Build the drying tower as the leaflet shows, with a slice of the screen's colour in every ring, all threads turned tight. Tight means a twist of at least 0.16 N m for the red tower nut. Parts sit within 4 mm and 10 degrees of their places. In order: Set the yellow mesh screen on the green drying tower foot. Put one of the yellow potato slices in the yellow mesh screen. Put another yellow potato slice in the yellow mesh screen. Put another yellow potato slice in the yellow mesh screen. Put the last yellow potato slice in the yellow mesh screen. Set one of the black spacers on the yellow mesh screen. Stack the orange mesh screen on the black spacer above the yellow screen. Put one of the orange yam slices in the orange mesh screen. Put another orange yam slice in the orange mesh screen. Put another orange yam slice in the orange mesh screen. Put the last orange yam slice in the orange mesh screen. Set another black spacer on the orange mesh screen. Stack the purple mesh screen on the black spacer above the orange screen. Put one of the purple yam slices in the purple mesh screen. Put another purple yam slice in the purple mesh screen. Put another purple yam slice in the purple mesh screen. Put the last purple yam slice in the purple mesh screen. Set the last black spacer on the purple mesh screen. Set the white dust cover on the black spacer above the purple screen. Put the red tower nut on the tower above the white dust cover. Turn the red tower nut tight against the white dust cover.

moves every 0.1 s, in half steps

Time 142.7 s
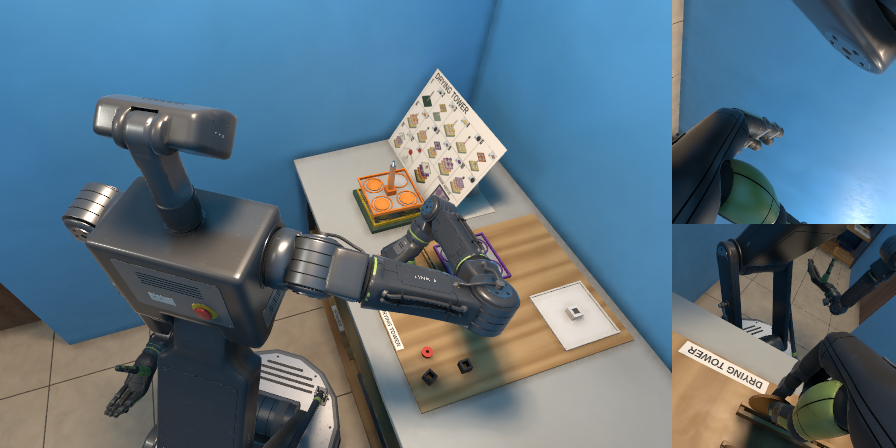C550 R537740402506598483405500470000t515540624i517553626m507543569r490540561l479539555e567676350 L356786351466425444508438578096t515512623i521394624m504394625r487393622l472396602e369734405

hold
R498498502m500500497r500501497l500500498
hold
Rm500500497l500501498
hold
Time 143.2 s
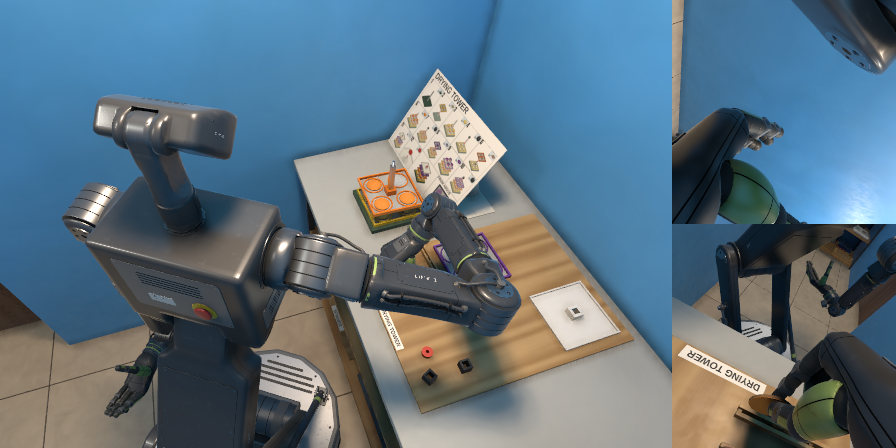C550 R537739402505598483404500470000t515540624i517553626m507543564r490541557l479540552e567675350 L356786351466425444508438578096t515512623i521394624m504394625r487393622l472396602e369734405

R507492509500502502500m500501498r499501499l500501499
R520478524500506502500
R532472541500514504500
R541472556501524508500t502510496m500501500r500502499l500501499
R545478562501532512500e499512530
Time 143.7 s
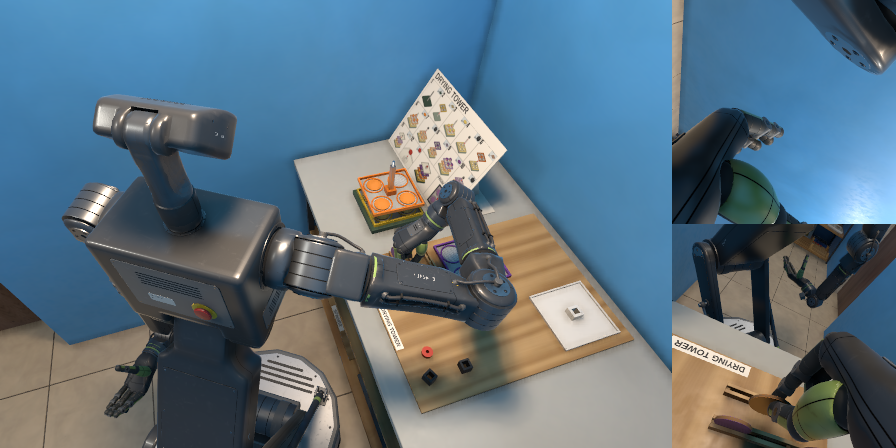C550 R544733412498599483401495484000t516540624i517553626m507545563r490543556l478541551e567678354 L356786351466425444508438578096t515512623i521394624m504394625r487393622l472396602e369734405

R541480562503534514500
R535484557505534514500
R529486557505536512500
R527486557507536513500
R525486558509534513500
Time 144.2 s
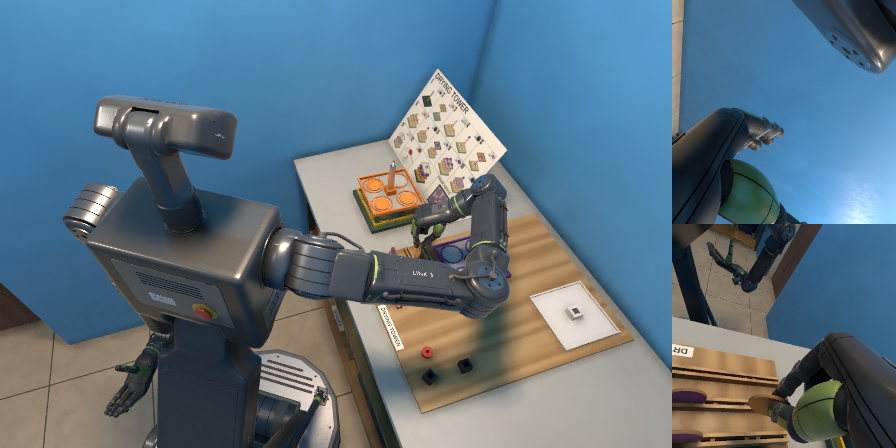C550 R553730428480597491403481516000t516540624i517553626m507545563r490543556l478542550e566681362 L356786351466425444508438578096t515512623i521394624m504394625r487393622l472396602e368734405

R521488560509534513500
R519490562509534513500
R516490564511534513500
R512490567513534513500
R510492571513534513500
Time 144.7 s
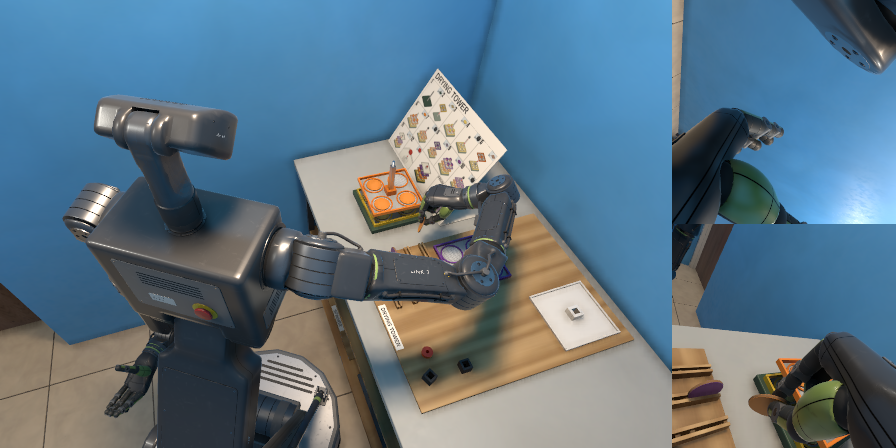C550 R558728446467594509416466543000t516540624i517553626m507545563r490543556l478542550e564686368 L356786351466425444508438578096t515512623i521394624m504394625r487393622l472396602e368734405

R507494575515532513500
R501496578517530516500
R497498582517530516500e483520531
R490500585519532516500e483520529
R484500587519530516500
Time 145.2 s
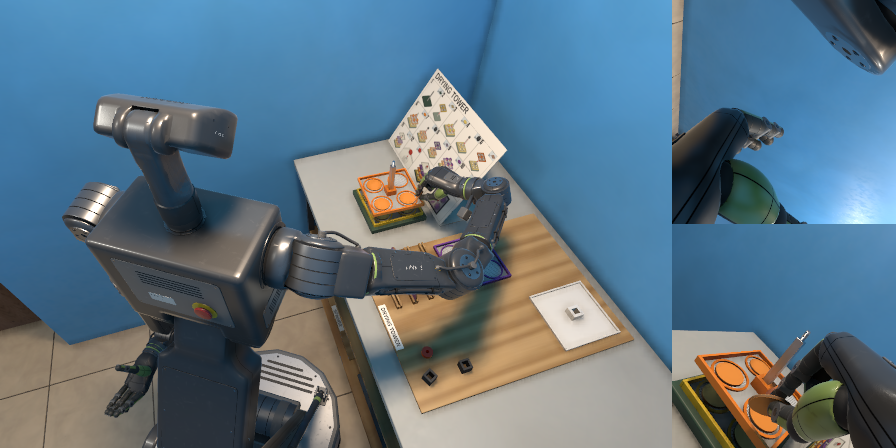C550 R557727470459585533438447558000t516540624i517553626m507545563r490543556l478542550e560691377 L356786351466425444508438578096t515512623i521394624m504394625r487393622l472396602e369734405

R478504586519530514500
R470504588521530512500
R464508583519528510500
R461512577515526507500
R464512563510520503500
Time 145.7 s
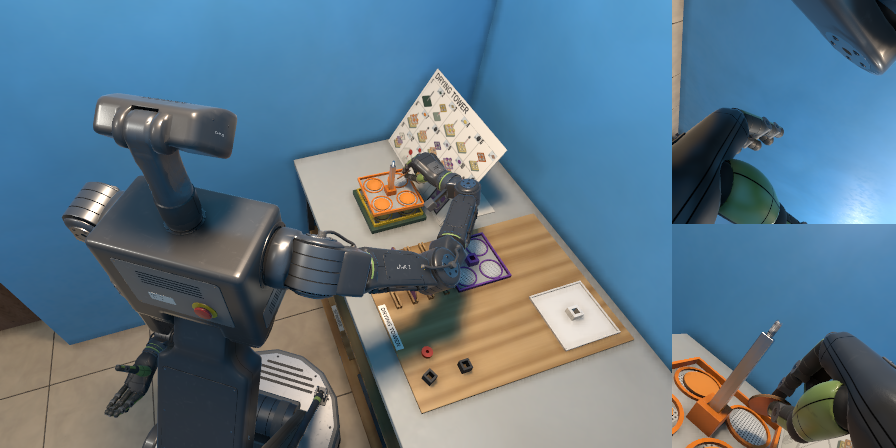C550 R550730493462574555459433562000t516540624i517553626m507545563r490543556l478542550e551701385 L356786351466425444508438578096t515512623i521394624m504394625r487393622l472396602e369734404

R470510544506510501500
R482506524
hold
R498498500
hold
hold
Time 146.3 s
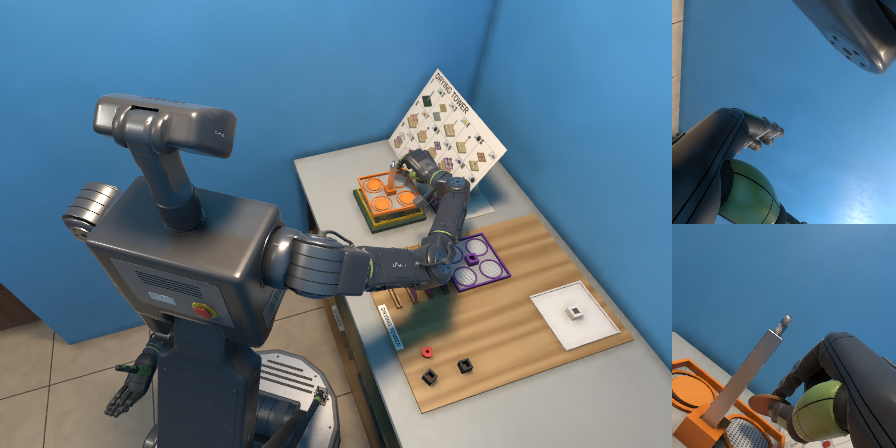C550 R547731498463573557461432562000t516540624i517553626m507545563r490543556l478542550e548703389 L356786351466425444508438578096t515512623i521394624m504394625r487393622l472396602e369734404

hold
hold
R498496498t503510497
hold
R498496496
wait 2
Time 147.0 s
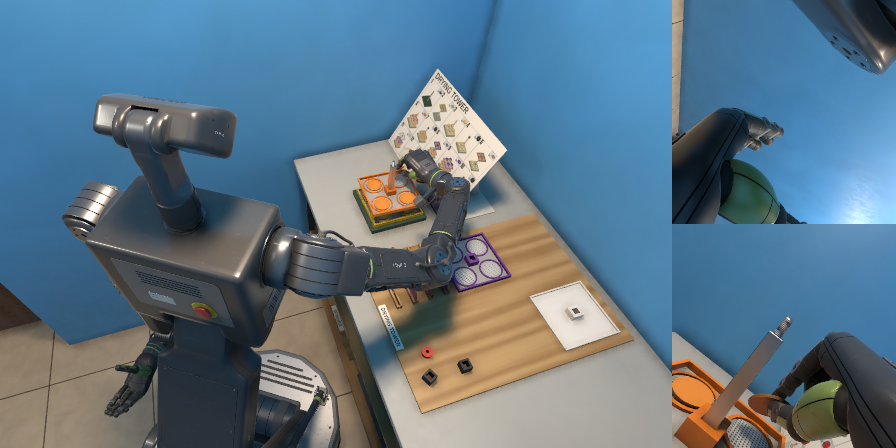C550 R547731497463573557461432562000t516540624i517553626m507545563r490543556l478542550e548703389 L356786351466425444508438578096t515512623i521394624m504394625r487393622l472396602e369734404

R496510502
R495522506
R495524506
R496518502
R498508500
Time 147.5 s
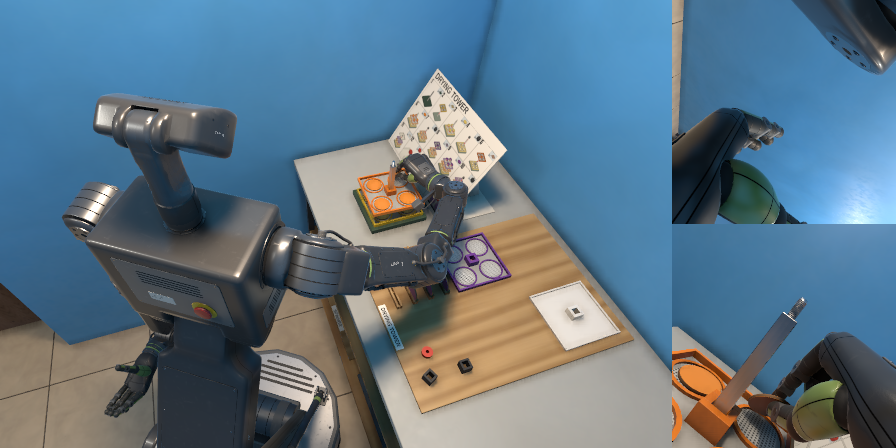C550 R546735498463573557461432562000t516540624i517553626m507545563r490543556l478542550e546704391 L356786351466425444508438578096t515512623i521394624m504394625r487393622l472396602e369734404

hold
hold
R498498498
Rt502508498i501492497
R498498500t500503499i500497499
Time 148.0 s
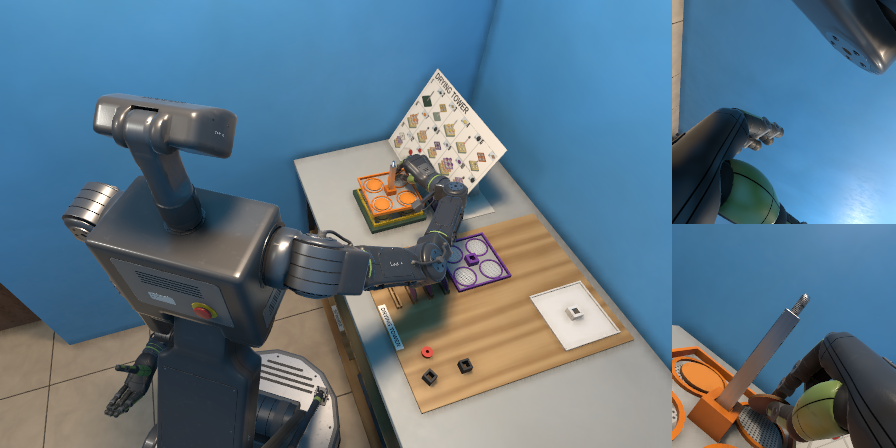C550 R546736498463573557460432562000t516540624i517553626m507545563r490543556l478542550e546704391 L356786351466425444508438578096t515512623i521394624m504394625r487393622l472396602e369734404

R498496500t500499500i500501500
Rt500497500i500503500
R498496500t501495500i500505500
Rt500490499i499511499m500498503r500498504l500499503
R498496496t499493500i498509500m500499503
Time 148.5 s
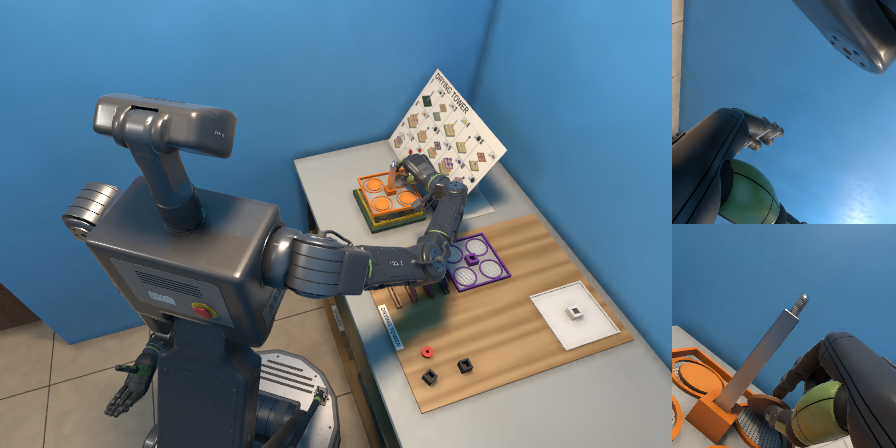C550 R546736499463573557461432562003t516533624i517559625m507545564r490543557l478541551e546704392 L356786351466425444508438578096t515512623i521394624m504394625r487393622l472396602e369734404

R505492486m500499507r500498507l501498506
R512484473i499501500m500500505r500500504l501499503e521496470
R518468457m500500503r500500502e533490451
R519454443m500500502r500500502l500500502
R508452434504506500500m500500502
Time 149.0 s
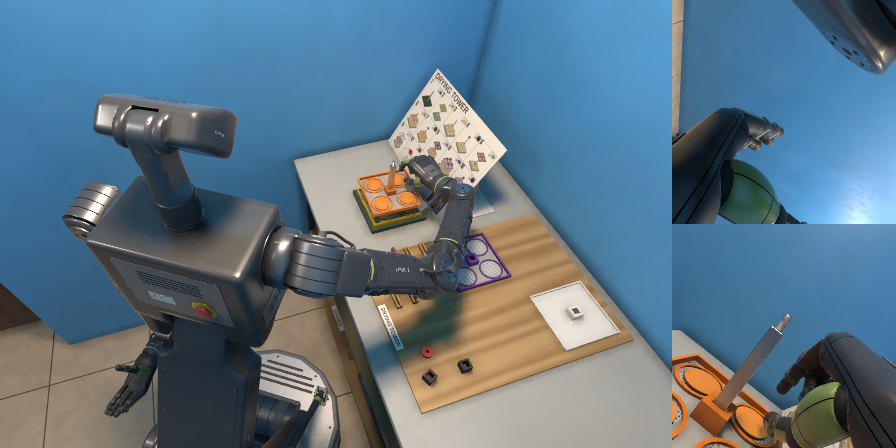C550 R550730490464573558461432562010t515529624i515565625m507543570r490541563l478540556e552703381 L356786351466425444508438578096t515512623i521394624m504394625r487393622l472396602e369734405

R492464429504514498500r500500502
R478474434502524498500m499500502r500500502l500500502
R469480443502530498500m499500502
R462486452500534500500m500500502r500499501
R459492462498534500500l501500501
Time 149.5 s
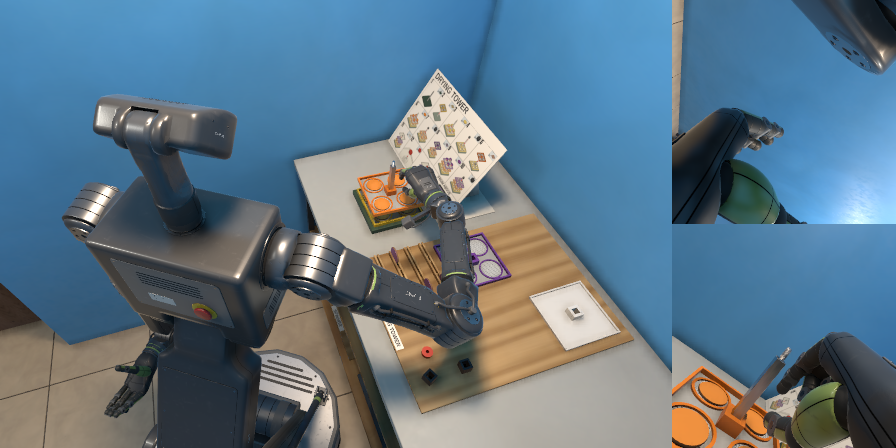C550 R546724474479573565475431568010t515529624i515565625m506543573r490541566l478539559e557699353 L356786351466425444508438578096t515512623i521394624m504394625r487393622l472396602e369734405

R454496470498534502500
R450502473498532502500e537416489
R440512477492530501500e531430513
R432526478486526501500
R429538484482522500500
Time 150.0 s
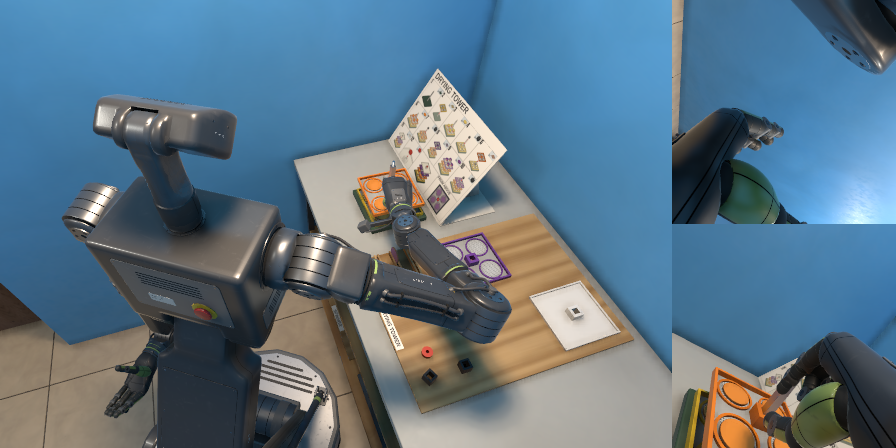C550 R532726467497577564496436577010t515529624i515565625m507543574r490540566l479539560e565683351 L356786351466425444508438578096t515512623i521394624m504394625r487393622l472396602e369734405

R430542494484518501500
R448538501488512499500
R470530503494506499500
R486516503
hold
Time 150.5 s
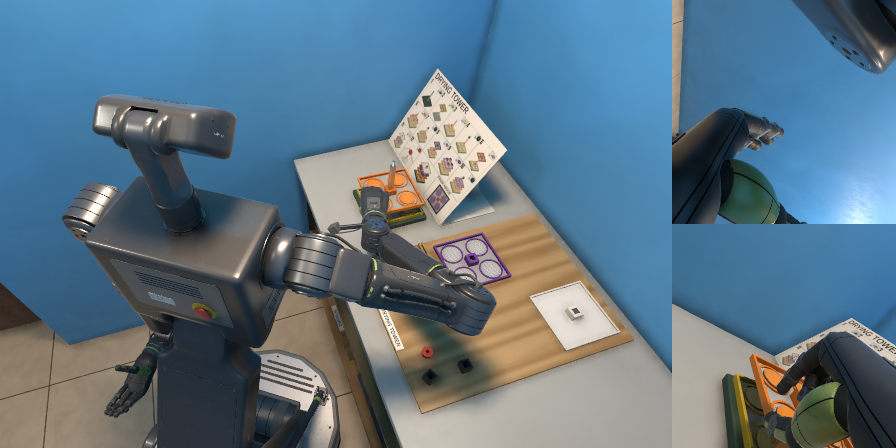C550 R520735466503582557504443582010t515529624i515565625m507543574r490540566l479539560e562691358 L356787351466425444508438578096t515512623i521394624m504394625r487393622l472396602e369734405

R500500500
hold
hold
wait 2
R500498502
hold
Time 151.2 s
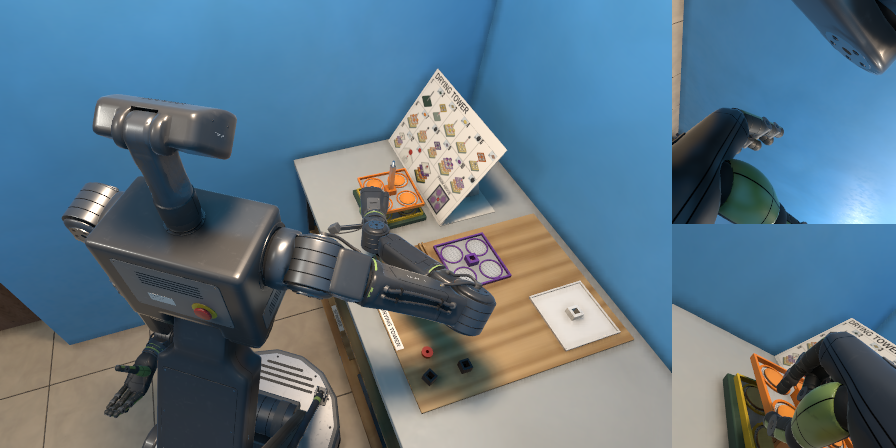C550 R520736466502582557504443582010t515529624i515565625m507543574r490540566l479539560e562691358 L356787351466425444508438578096t515512623i521394624m504394625r487393622l472396602e369734405

hold
R502498482502502500500t500497500i500503500
R508498459t500488500i500512500
R512502431502504500500
R512504409506506501500
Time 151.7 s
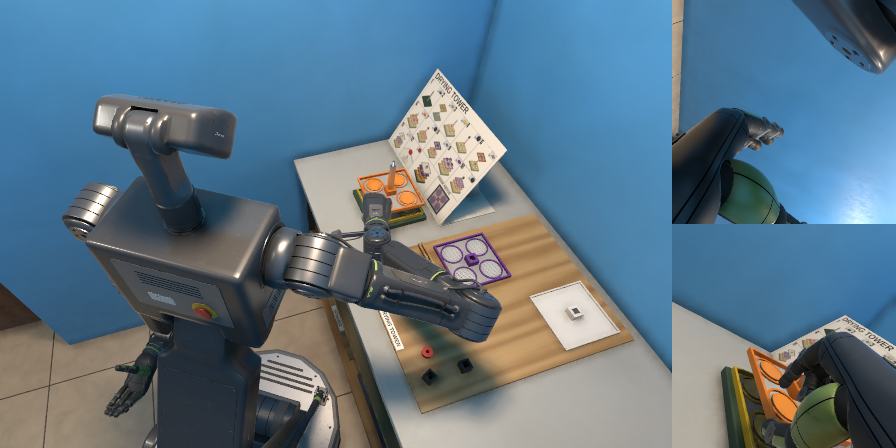C550 R522736458503581558506442581024t515520624i515574625m507543574r490540566l479539560e563687351 L356787351466425444508438578096t515512623i521394624m504394625r487393622l472396602e369734405

R513508397510506503500
R516510393510504505500
R520512393507504511500
R523512396504504518500
R529510398502502522500
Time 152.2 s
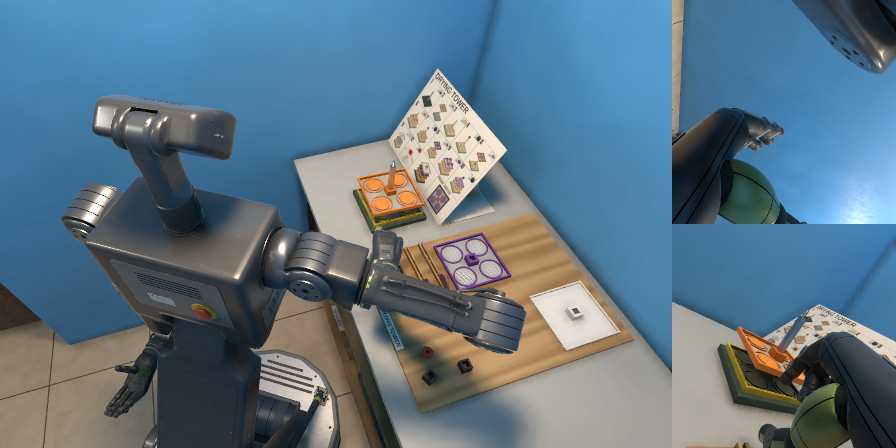C550 R527738429500577564514437576028t515517624i515576625m507543574r490540566l479539560e566669339 L356787351466425444508438578096t515512623i521394624m504394625r487393622l472396602e369734405

R535510399498498524500
R541510399494494524500
R547508402490488523500
R551508406486482523500
R552506412482478520500
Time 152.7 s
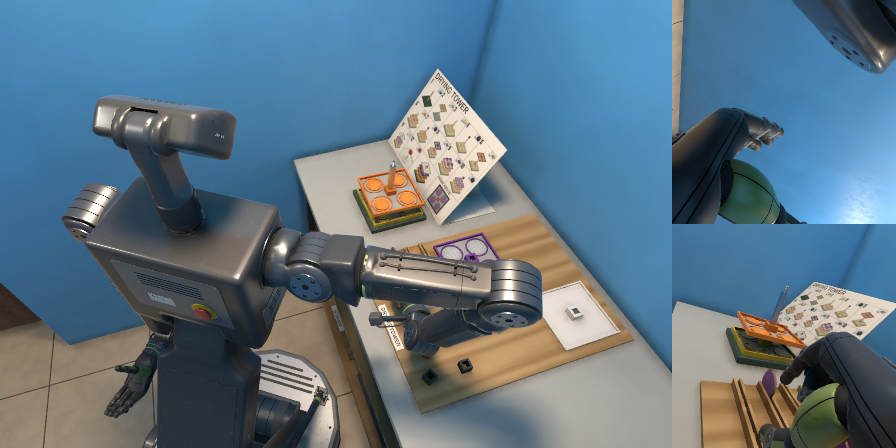C550 R537741402477578558520445581028t515517624i515576625m507543574r490540566l479539560e566648341 L356787351466425444508438578096t515512623i521394624m504394625r487393622l472396602e369734405

R549504422478476516500
R546502432477474514500
R545502442477472512500
R545502446477472512500
R545502450477472510500
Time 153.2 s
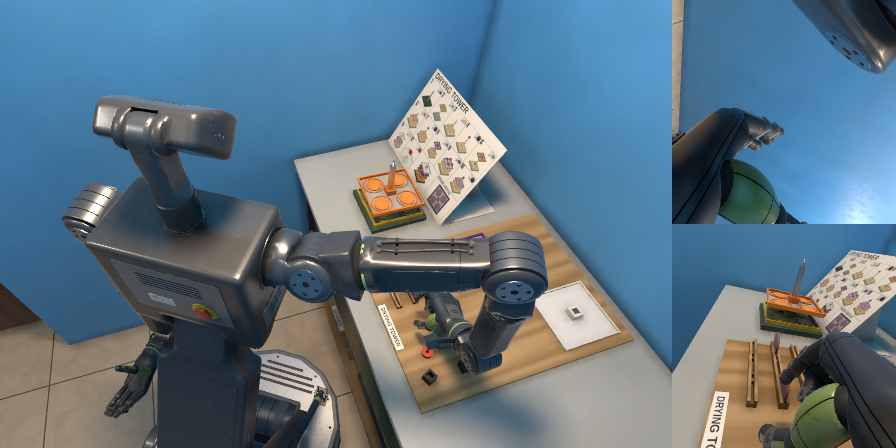C550 R548742384457583536506463593028t515517624i515576625m507543574r490540566l479539560e566639346 L356787351466425444508438578096t515512623i521394624m504394625r487393622l472396602e369734405

R544500452475472510500
R544500454475474508500
R546502454475474508500
R548502454473474508500
R552502452473476508500
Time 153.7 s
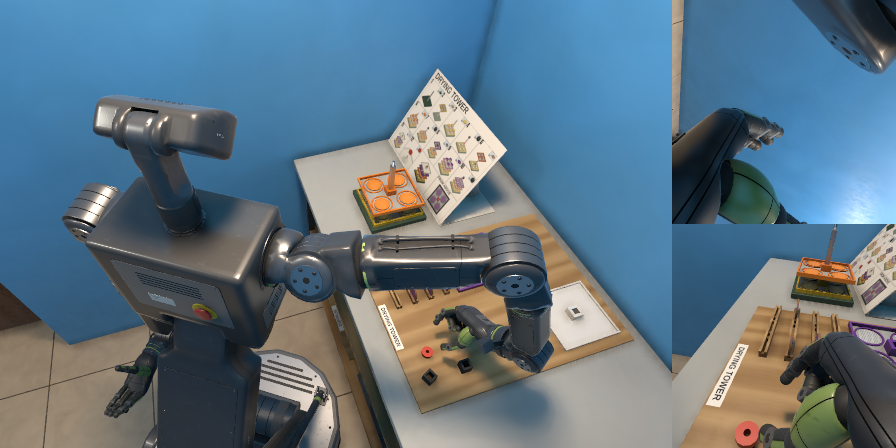C550 R561743367444583501481487597028t515517624i515576625m507543574r490540566l479539560e567641350 L356786351466425444508438578096t515512623i521394624m504394625r487393622l472396602e369734405

R558504453477480508500
R558508455481486506500
R545512464488492503500
R526512476
R511506491
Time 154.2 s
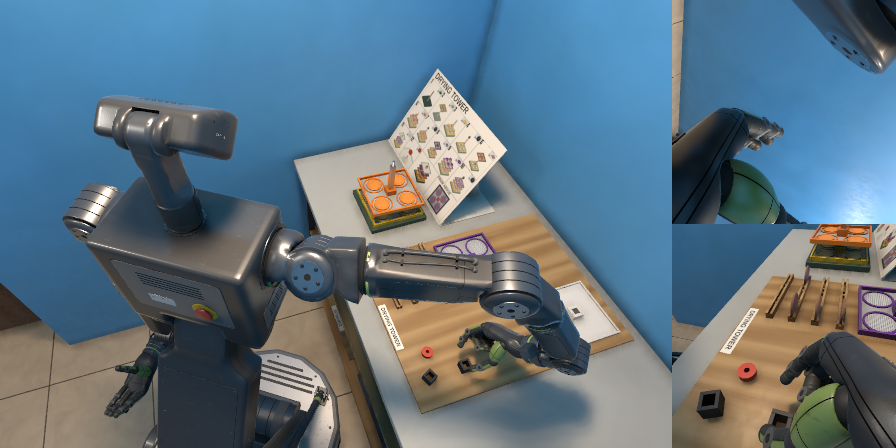C550 R575746356441579483471499596028t515517624i515577625m507543574r490540566l479539560e568652345 L356786351466425444508438578096t515512623i521394624m504394625r487393622l472396602e369734405

hold
hold
hold
hold
hold
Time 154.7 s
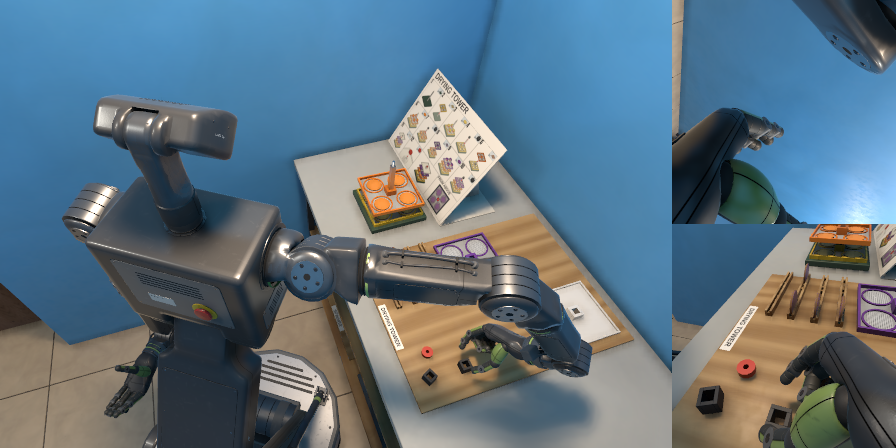C550 R575746355441579483471499596028t515517624i515577625m507543574r490540566l479539560e568652345 L356786351466425444508438578096t515512623i521394624m504394625r487393622l472396602e369734405

R483496511t500506500i500495500
R464496525502500498500
R442496541508504497500t500505500i500495500
R427496550514510495500t500504500i500496500
R419494557521516492500t500504500i500496500
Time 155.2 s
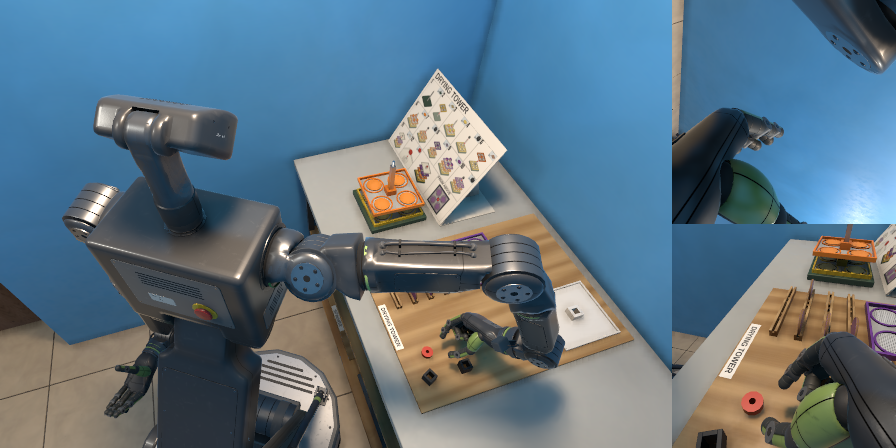C550 R564746363442581489474494596018t515524624i515571625m507543574r490540566l479539560e567644349 L356786351466425444508438578096t515512623i521394624m504394625r487393622l472396602e369734405

R416492563525518488500t500504500i500495500
R420490567529520489500t500504500i500495500
R423490571529520489500t500504500i500495500
R427490576527520486500t500504500i500495500
R429488578527520486500t499504500i500495500e497504484
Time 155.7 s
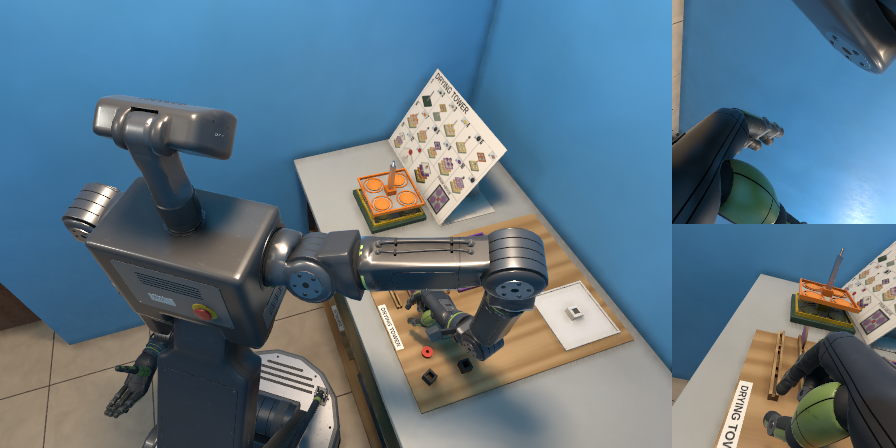C550 R542744386454586523491470595008t515530624i515563625m507543574r490540566l479539560e565637346 L356786351466425444508438578096t515512623i521394624m504394625r487393622l472396602e369734405

R432486582527518486500t499504500i500495500
R438486587525518486500t500504500i501495500
R446484590523518488500t500505500i500495500
R450484592519516488500t500505500i500495500
R455484596517516487500t500505500i501495500
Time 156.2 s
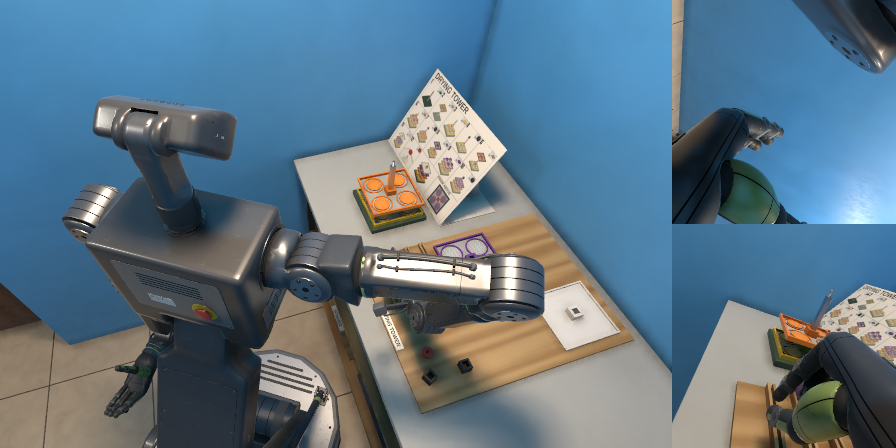C550 R527740410470583547501451587000t515537625i516555626m507543574r490540566l479539560e566645341 L356787351466425444508438578096t515512623i521394624m504394625r487393622l472396602e368734405

R459482599515516489500t500505500i501495500
R465482599515514489500t500505500
R471480602513512489500t500503499i500496499l500500499
R479482603509508489500t501508497i501490497m500500498r500501498l500500498
R485482605505504490500i501491497m500500497r500500497l500500497
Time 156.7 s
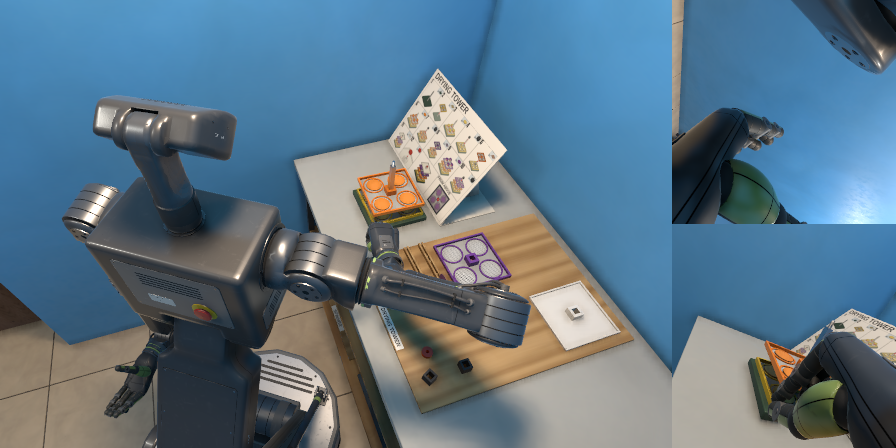C550 R520735438483580558505442581000t515541624i517551626m507543573r490540565l479539559e566667340 L356787351466425444508438578096t515512623i521394624m504394625r487393622l472396602e368734405

R493484606502500496500t501505498i501494498m500500497r500500497
R497486606498498500500m500500497r500500497l500500498
R503492599m500500497l500501498
R506498585498500500500t500505499i501496499r500501498
R507510557
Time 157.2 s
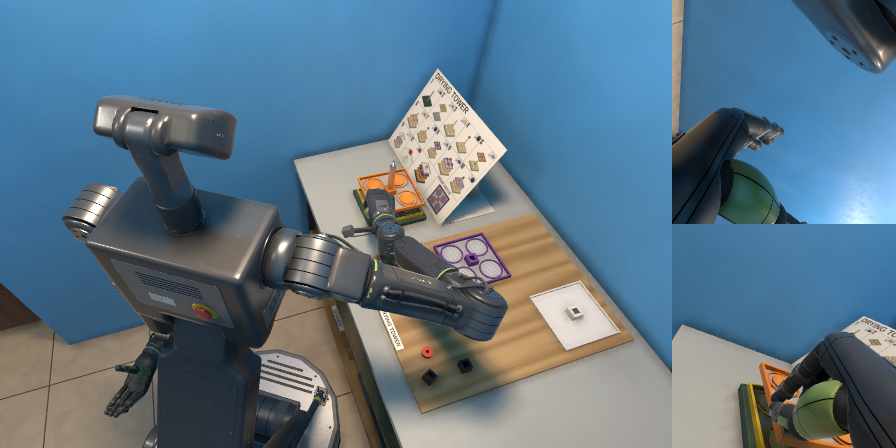C550 R520733462482580557504443582000t515540624i517551626m507544568r490541561l478540555e564685352 L356787351466425444508438578096t515512623i521394624m504394625r487393622l472396602e368734405

R505516533500500500500
R503512512
Rt501504498
hold
hold
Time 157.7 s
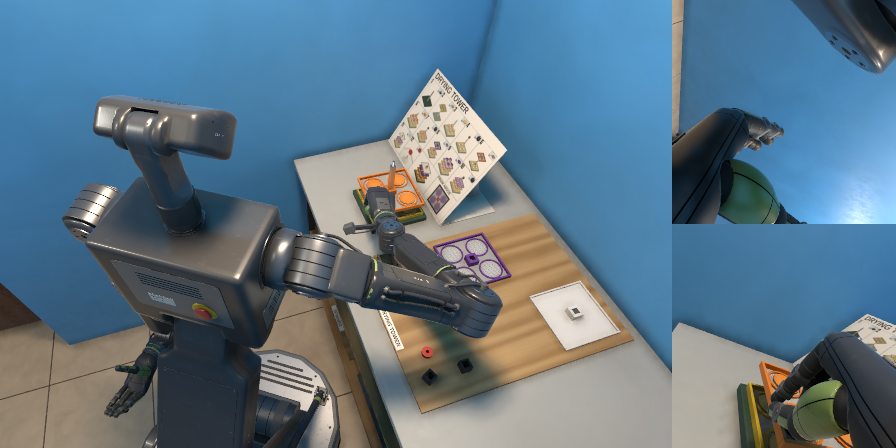C550 R520735466482580557504443582000t515540624i517551626m507543568r490541561l478540555e563688355 L356787351466425444508438578096t515512623i521394624m504394625r487393622l472396602e368734405

R502510502
R506520503
R504522502
R502516500
R498510500i500497499
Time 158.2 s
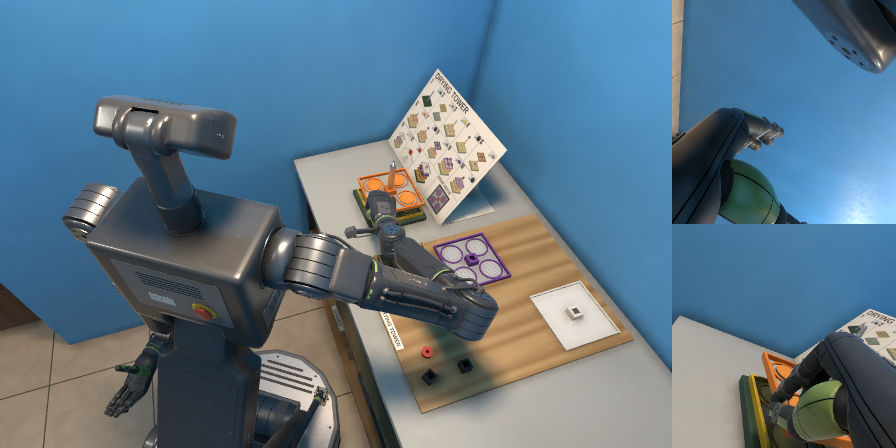C550 R522740467482580557504443582000t515540624i517551626m507543568r490541561l478540555e562691355 L356787351466425444508438578096t515512623i521394624m504394625r487393622l472396602e368734405

R498504500t500504499i501497499
R500502500
R502500500
R504498502t500504498i500499499
R504498502i500500499m500500501r500500501l500499501
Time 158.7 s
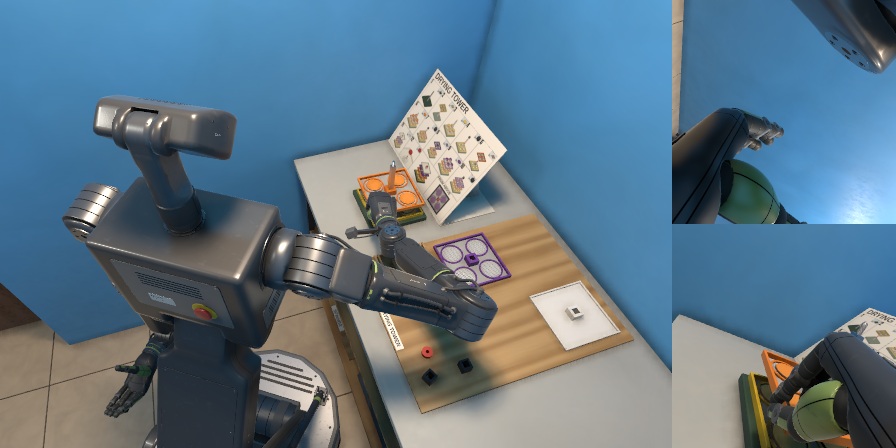C550 R522741467482580557504443582000t515538624i518549625m507543568r490541561l478540555e562691355 L356787351466425444508438578096t515512623i521394624m504394625r487393622l472396602e368734405

Rt500504499m500500502r500500502
Rt500505498i500500499r500500501
Rm500501500l501500500
Rm500500499
Rr500500499
R500498500l500500499
R502498500
Rm500500499
